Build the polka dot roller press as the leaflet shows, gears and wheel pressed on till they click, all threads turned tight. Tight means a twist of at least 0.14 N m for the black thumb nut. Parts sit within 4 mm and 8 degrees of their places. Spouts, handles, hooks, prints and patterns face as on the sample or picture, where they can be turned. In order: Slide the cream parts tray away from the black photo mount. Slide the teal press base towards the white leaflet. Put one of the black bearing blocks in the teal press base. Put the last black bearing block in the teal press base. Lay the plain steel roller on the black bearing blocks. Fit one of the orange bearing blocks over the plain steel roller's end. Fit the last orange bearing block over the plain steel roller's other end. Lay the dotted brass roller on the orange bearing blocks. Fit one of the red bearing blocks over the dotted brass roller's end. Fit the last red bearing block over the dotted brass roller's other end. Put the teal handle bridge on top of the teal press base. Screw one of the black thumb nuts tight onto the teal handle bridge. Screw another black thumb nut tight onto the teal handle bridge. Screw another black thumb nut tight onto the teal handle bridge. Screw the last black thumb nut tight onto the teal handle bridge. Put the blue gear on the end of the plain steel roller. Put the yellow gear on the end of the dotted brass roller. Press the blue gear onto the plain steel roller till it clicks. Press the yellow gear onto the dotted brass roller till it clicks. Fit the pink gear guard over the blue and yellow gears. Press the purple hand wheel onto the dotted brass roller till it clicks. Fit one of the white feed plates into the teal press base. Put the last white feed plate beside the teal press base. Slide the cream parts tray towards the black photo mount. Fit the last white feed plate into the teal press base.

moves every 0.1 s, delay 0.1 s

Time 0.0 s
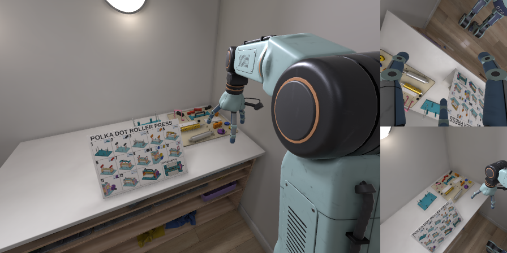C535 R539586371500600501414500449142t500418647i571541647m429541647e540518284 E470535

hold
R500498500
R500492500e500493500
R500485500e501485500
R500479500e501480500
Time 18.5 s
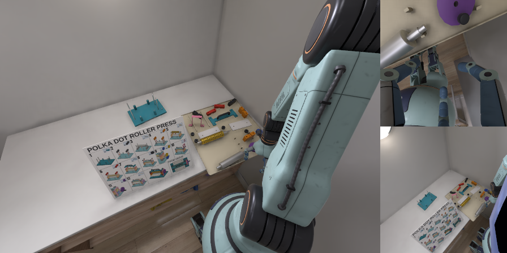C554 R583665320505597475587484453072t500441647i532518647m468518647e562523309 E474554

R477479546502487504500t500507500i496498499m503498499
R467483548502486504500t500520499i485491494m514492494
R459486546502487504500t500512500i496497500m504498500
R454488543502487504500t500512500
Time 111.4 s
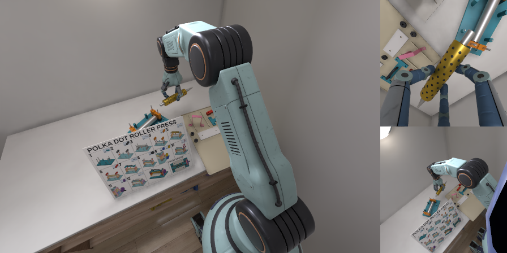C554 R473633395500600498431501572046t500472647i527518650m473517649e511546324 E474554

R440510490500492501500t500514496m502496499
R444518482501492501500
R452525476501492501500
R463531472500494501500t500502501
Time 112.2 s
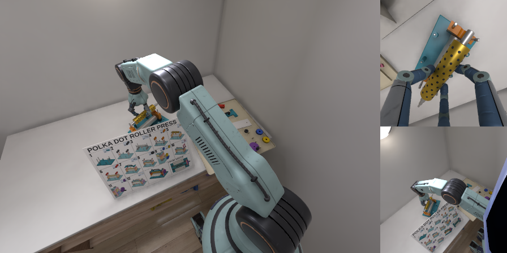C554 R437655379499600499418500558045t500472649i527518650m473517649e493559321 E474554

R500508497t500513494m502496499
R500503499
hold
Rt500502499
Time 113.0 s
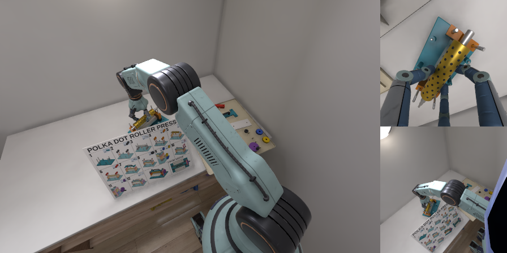C554 R436657378499600499418500557045t500473647i527519650m474518649e492560321 E474554

Rt500513496
hold
hold
R500500500
R500501501t500501499
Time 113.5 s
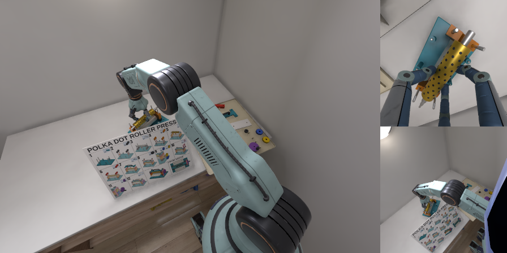C554 R436658378499600499418500557045t500475647i527520650m474519649e492560321 E474554

R501502501499500500500t500502498
R501503501499499501500t500504497
R500504501t500508496
R500503501t500511496
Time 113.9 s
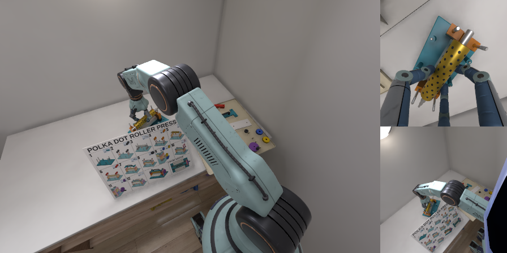C554 R437659378498600498418500557045t500472647i527518650m474517649e492562322 E474554

R500502500t500514496
R500502500
R500502500
R500503500t500501500
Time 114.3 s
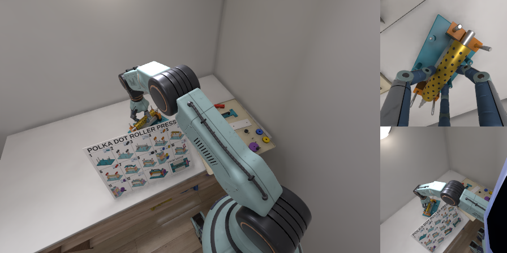C554 R436661379498600498418499557045t500475647i527520650m474519649e492563322 E474554

R500503500
Rt500502500m502495499
R501500500t500507498
Rt500510497
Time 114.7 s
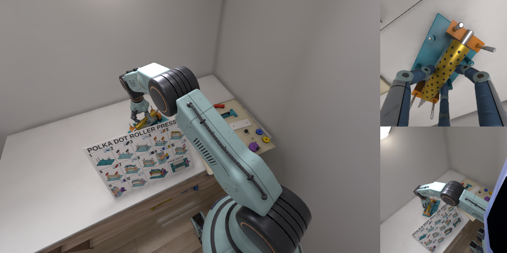C554 R436662379498600498418499557045t500472648i526518650m474517649e492563322 E474554

Rt500513495
hold
hold
R499500500t500501500i499497500m501498500
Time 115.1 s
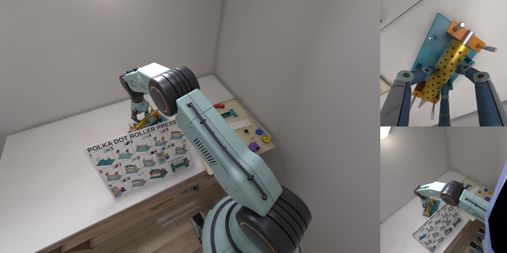C554 R437663379498600498418499557045t500474647i526520650m474519649e492563322 E474554

Rt500499500i500499500m500499500
R498499501t500497500i502500500m498501500
Rt500496500i504502500m496502500
R500495500500502500500t500491499i509504498m492504499
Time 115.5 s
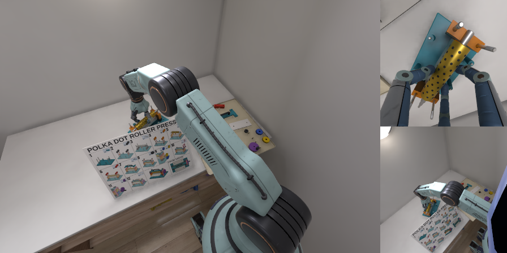C554 R436662379498600498418500557048t500470648i527520650m473519649e491564322 E474554

R502489501500505501500t500479498i516507497m484507498
R508479503500512502500t500479499i517507497m484507498
R516471505500521504500i512504499
R526466508500532505500t500495500i505501499m495502499
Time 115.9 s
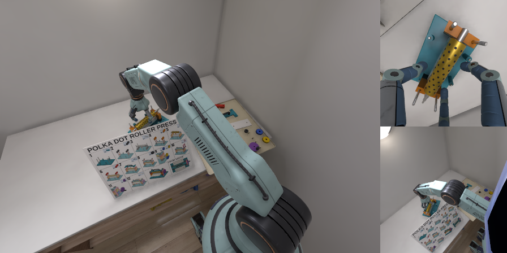C554 R438656380495600498426498567085t500449646i543527647m457526647e496556321 E474554

R535465511499542505500
R543472514498547505500
R548481515497548506500
R551488517496549506500
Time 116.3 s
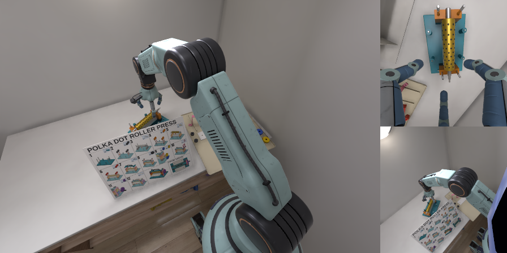C554 R454643385487599503481495598090t500447646i546527647m455527646e509541319 E474554

R553493518496550505500
R553499518495549505500
R553502517495548505500
R553505517495549505500
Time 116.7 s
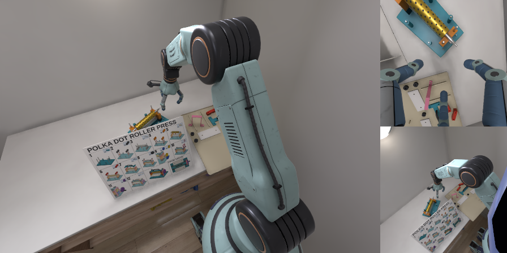C554 R477640393481598508554504584090t500447646i546527647m455527646e521535320 E474554

R554508518495550506500
R553510517496549506500
R552513517496549507500
R550516517496548507500
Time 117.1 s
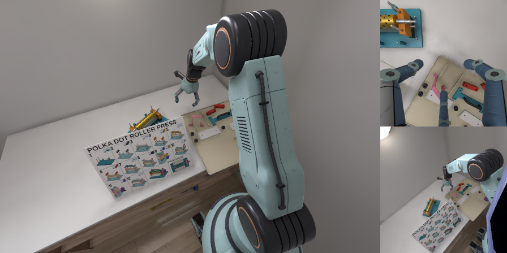C554 R501644401480597515596516524090t500447646i546527647m455527646e531535322 E474554

R549519516495548507500
R546524515495548508500
R542528514496547508500
R533528511496540507500
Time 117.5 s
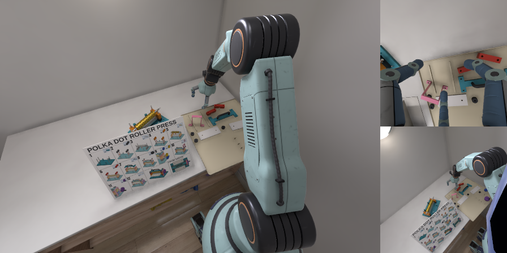C554 R522654409482596522584527452090t500447646i546527647m455527646e540540328 E474554

R525526508497533506500
R514519505498522504500
R507513502499512502500
R502506501499505501500
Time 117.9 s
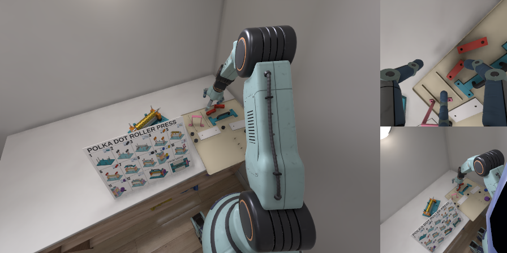C554 R532664412484595525552530420090t500447646i546527647m455527646e543545332 E474554

R500502500
hold
hold
hold
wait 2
